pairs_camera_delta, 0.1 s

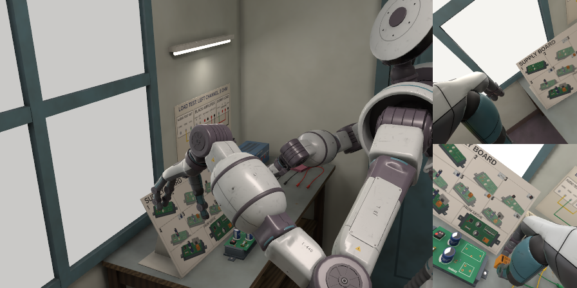R 167 223 1738, -3 93 36, -87 -20 45, 5, tips 22 41 153, 25 76 155, 9 56 79. L -93 178 1245, 3 95 32, 85 14 -51, 119, tips 21 14 152, 30 -130 154, 6 -130 154. Base. Camera 905, -3 -95 -32

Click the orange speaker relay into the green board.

R: position x=-12 y=+32 z=-37 rotation rx=-0.1 ry=-0.7 rz=-0.2 grip=-5 thumb thumb_x=+4 thumb_y=+23 thumb_z=-8 index index_x=+3 index_y=-24 index_z=-9 middle middle_x=+0 middle_y=+0 middle_z=+0 | L: position x=+0 y=+0 z=+0 rotation rx=+0.1 ry=+0.0 rz=+0.0 | base forward=+0 left=+0 turn_left=+0.0
